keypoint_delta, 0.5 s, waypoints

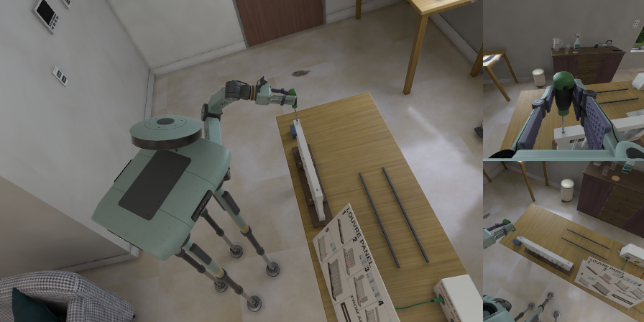R -36 941 983, 94 35 -3, -3 0 -100, 32. Base. Camera 2170, -21 79 58, 97 26 0

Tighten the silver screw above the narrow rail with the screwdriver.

R497512500500499468502499531
